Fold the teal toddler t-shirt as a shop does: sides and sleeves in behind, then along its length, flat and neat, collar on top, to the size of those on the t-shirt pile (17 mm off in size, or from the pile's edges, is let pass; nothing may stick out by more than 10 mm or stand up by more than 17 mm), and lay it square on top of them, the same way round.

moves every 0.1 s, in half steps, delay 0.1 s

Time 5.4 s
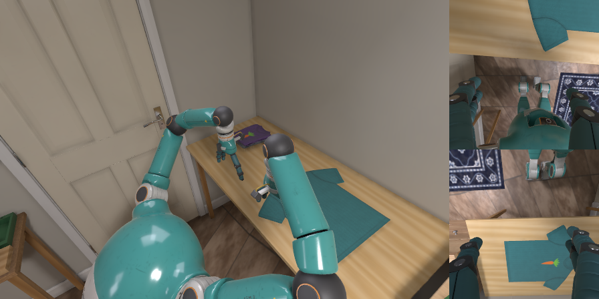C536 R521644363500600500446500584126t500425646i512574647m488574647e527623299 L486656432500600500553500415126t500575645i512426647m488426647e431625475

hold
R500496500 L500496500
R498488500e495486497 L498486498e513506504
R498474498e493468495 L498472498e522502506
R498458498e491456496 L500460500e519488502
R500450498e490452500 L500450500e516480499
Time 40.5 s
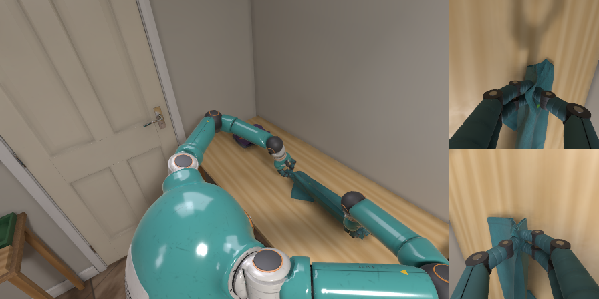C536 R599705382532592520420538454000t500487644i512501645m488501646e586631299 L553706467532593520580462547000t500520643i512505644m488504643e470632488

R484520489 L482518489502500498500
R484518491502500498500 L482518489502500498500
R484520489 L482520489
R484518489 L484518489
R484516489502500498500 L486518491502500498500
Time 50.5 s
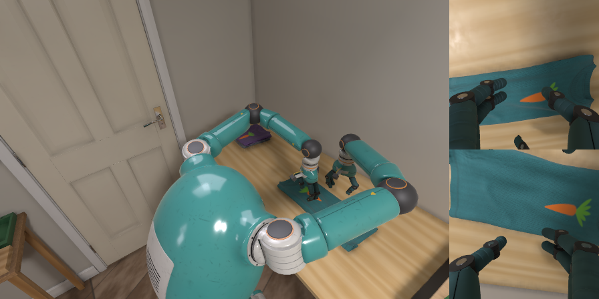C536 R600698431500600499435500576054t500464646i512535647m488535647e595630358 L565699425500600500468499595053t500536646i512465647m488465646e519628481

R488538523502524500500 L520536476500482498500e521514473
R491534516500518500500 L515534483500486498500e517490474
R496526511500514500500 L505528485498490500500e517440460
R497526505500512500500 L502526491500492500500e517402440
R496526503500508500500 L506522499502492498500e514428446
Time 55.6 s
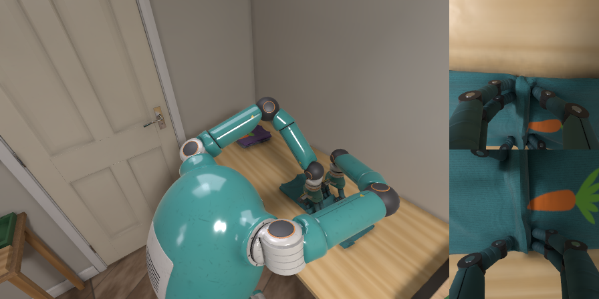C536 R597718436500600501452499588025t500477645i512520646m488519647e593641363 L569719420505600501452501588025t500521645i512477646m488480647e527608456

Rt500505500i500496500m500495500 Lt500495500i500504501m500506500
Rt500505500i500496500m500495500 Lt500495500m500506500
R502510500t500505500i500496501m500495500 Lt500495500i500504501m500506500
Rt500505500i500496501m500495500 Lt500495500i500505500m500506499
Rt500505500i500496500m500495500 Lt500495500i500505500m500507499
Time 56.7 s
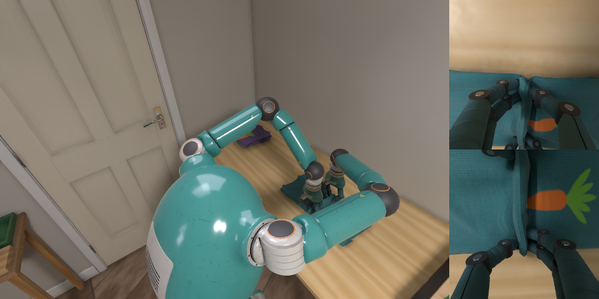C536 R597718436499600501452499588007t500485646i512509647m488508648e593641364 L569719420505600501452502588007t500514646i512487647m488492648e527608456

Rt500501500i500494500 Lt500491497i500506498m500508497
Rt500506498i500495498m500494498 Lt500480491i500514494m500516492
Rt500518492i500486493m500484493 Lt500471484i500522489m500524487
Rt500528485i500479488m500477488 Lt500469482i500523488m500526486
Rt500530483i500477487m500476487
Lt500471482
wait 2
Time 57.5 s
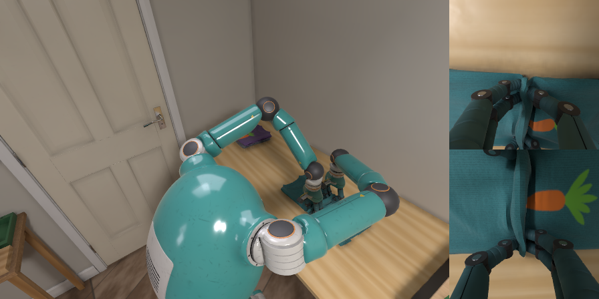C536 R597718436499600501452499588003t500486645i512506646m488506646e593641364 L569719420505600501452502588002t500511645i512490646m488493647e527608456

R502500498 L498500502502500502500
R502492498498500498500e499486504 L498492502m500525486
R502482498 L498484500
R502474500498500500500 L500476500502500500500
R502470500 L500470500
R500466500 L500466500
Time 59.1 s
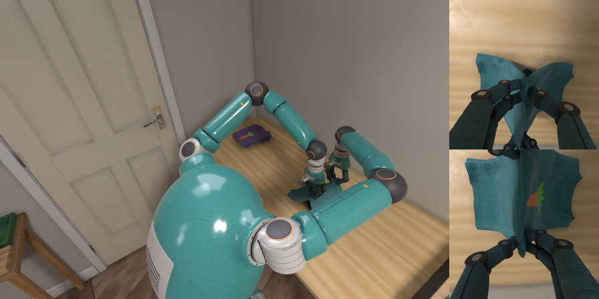C536 R597689436498600499452500588003t500486645i512506646m488506646e592625362 L569690420507600504452500588002t500511645i512490646m488494647e517590459

R500450500 L498450502
R500448502498502502500 L499448504500502498500
R500450502498502502500 L498448502
R498452502500502500500 L496452503500502500500
R500454500500504500500e493472503 L496454503
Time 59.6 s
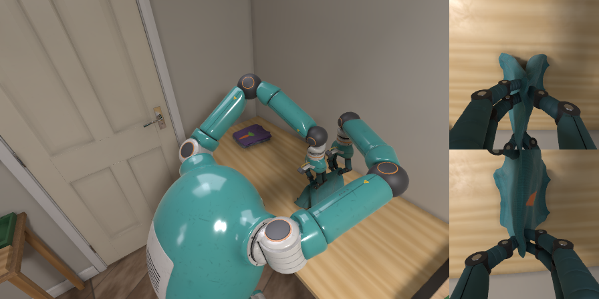C536 R597676436497600498454500589003t500486645i512506646m488506646e591620363 L568677421508600504454500589002t500511645i512490646m488494647e512585461

R500454500 L496456503500504500500
R498458500500504500500 L497458505500506500500
R496462499500508500500 L495460507500508502500
R498464498500512500500 L492462510500510500500
R496466499498512500500 L490468510502512500500
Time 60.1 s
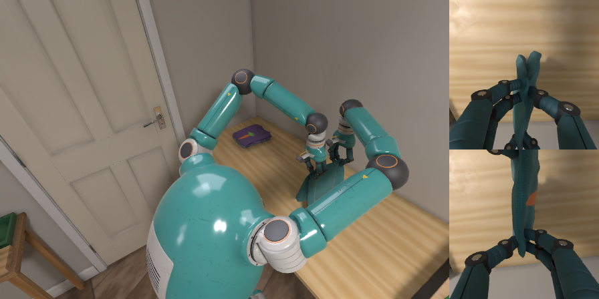C536 R596663436497600499459500591003t500486645i512506646m488506646e589613363 L567664422508600503459500591002t500511645i512490646m488494647e505580464

R494470499498512500500 L488470512502512500500
R493472497500514500500 L490472512500514500500
R495474497500514500500 L490474512500514502500
R496478499500512500500 L490478510500512502500
R496482499500510500500 L491482508500510500500
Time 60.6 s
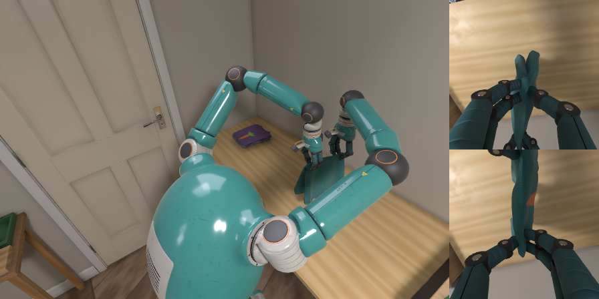C536 R595655435496600499470500596003t500486645i512506646m488506646e588609363 L564656426508600503471500596002t500511645i512490646m488494647e501578468

R498486498500508500500 L493486507500508500500
R500492498
hold
hold
R500500500
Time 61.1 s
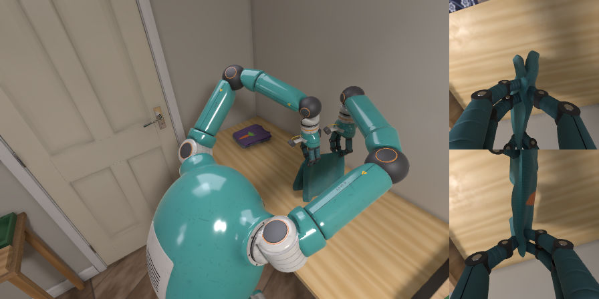C536 R594653435496600499475500597003t500486645i512506646m488506646e588608363 L563654427508600502475500597002t500511645i512490646m488494647e499578469

hold
hold
hold
hold
hold
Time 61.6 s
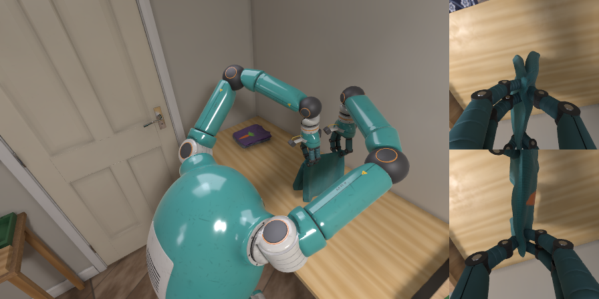C536 R594653435496600499475500597003t500486645i512506646m488506646e588608363 L563654427508600502475500597002t500511645i512490646m488494647e499578469

hold
hold
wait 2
B500501500
B501505500
B502510500
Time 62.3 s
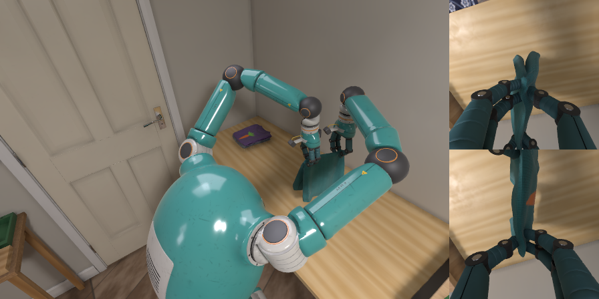C536 R594653435496600499475500597003t500486645i512506646m488506646e588608363 L563654427508600502475500597002t500511645i512490646m488494647e499578469

B502515500
B503519500
B504523500
B504526500
B505530501
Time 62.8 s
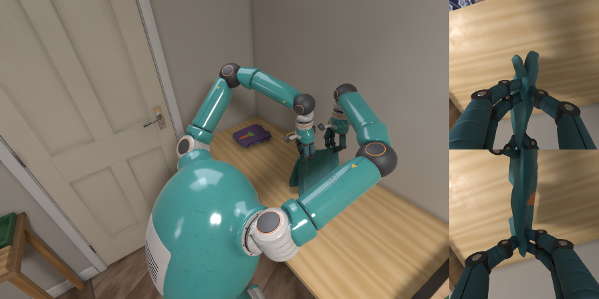C536 R591653443496600499475500597003t500486645i512506646m488506646e584608371 L560654435508600503475500597002t500511645i512490646m488494647e496578477

B506532501
B506534500
B506535500
B506537500
B506537500
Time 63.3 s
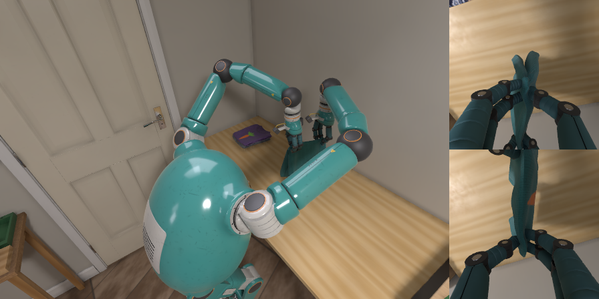C536 R584653460496600499475500597003t500486645i512506646m488506646e577608388 L553654452508600502475500597002t500511645i512490646m488494647e489578494

B506537500
B506536501
B506534501
B505531500
B505529500
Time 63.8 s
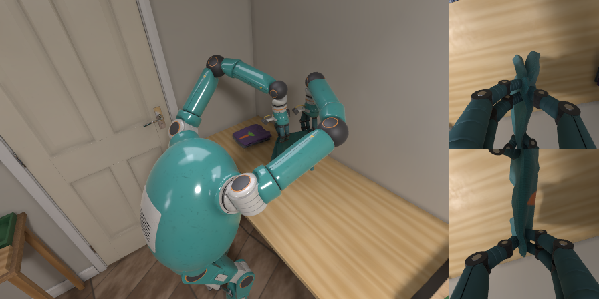C536 R576653479496600499474500597003t500486645i512506646m488506646e569608407 L544654471508600502475500597002t500511645i512490646m488494647e481578513

B504526500
B504523500
B503519500
B502515500
B502510500
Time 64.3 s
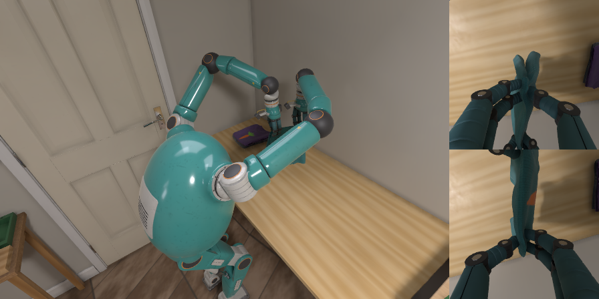C536 R570653492496600499474500597003t500486645i512506646m488506646e564608420 L539654484508600502475500597002t500511645i512490646m488494647e475578525

B501505500
B500502504
B500500515
B500500531
B500500546
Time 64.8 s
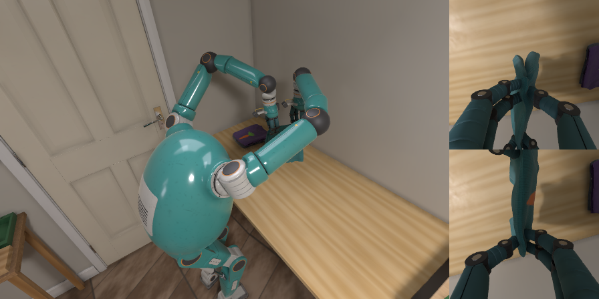C536 R568653496496600499473500596003t500486645i512506646m488506646e563608425 L537654488508600503473500596002t500511645i512490646m488494647e472578529

B500500558
B500500565
B500500566
B500500562
B500500554
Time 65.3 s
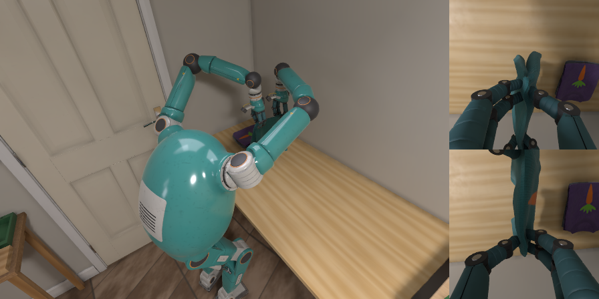C536 R550653522497600498453500588003t500486645i512506646m488506646e561608450 L522654506508600504453500588002t500511645i512490646m488494647e450578532

B500500541
Lt500472483 B500500525
hold
hold
B500500500
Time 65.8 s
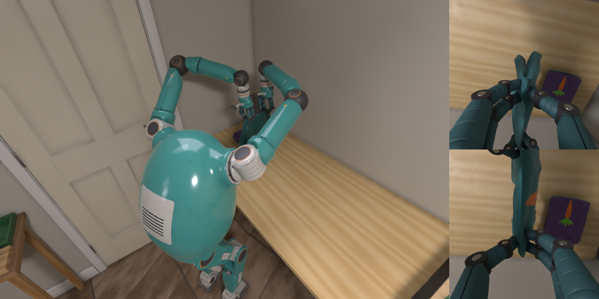C536 R537653535497600498441500581003t500486645i512506646m488506646e557608465 L511654516507600505442500581002t500511645i512490646m488494647e436578532

hold
hold
hold
hold
hold
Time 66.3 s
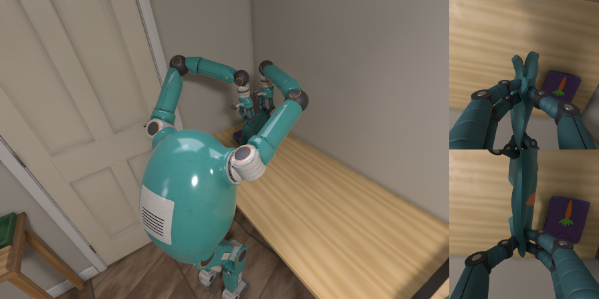C536 R537653535497600498441500581003t500486645i512506646m488506646e557608465 L511654516507600505442500581002t500511645i512490646m488494647e437578532

hold
hold
hold
hold
hold
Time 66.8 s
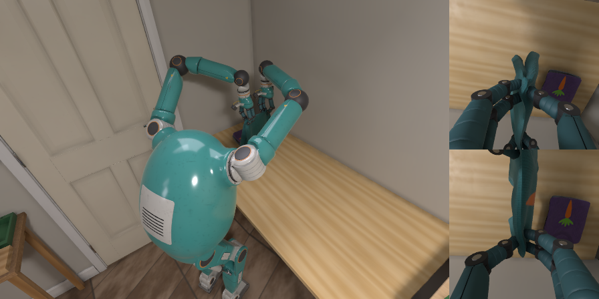C536 R537653535497600498441500581003t500486645i512506646m488506646e557608465 L511654516507600505442500581002t500511645i512490646m488494647e437578532

hold
hold
hold
hold
hold
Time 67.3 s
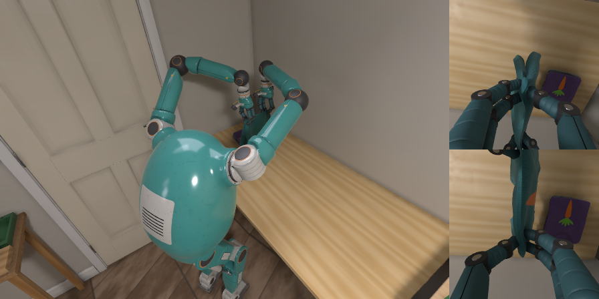C536 R537653535497600498441500581003t500486645i512506646m488506646e557608465 L511654516507600505442500581002t500511645i512490646m488494647e437578532

hold
hold
hold
hold
hold
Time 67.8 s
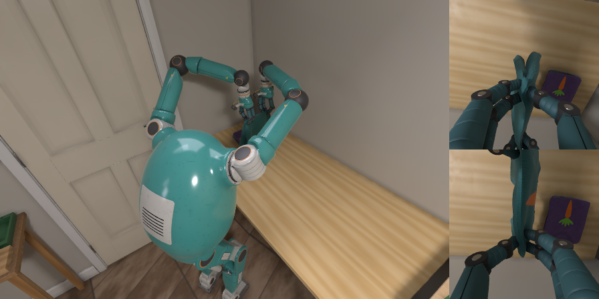C536 R537653535497600498441500581003t500486645i512506646m488506646e557608465 L511654516507600505442500581002t500511645i512490646m488494647e437578532

R501500504500504500500 L499500506500504500500
R503500507502508500500 L499498515500508500500
R504498511502510500500 L498498521502508500500
R506498511502510502500 L498498523502510502500
R506498511502512502500 L499498525502512502500
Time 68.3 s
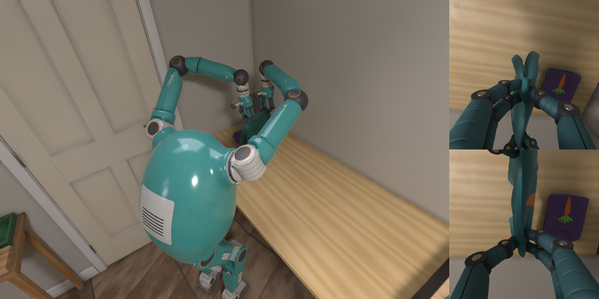C536 R538653536497600499446499584003t500486645i512506646m488506646e557608466 L511654519507600505445499584002t500511645i512490646m488494647e436579533

R507498513502514502500 L499498527504514501500
R505498515504514501500 L497498529504514501500
R507498517504516501500 L498498531504516501500
R509498517504516501500 L500498533505516503500
R507498517504518501500 L501498536505518503500
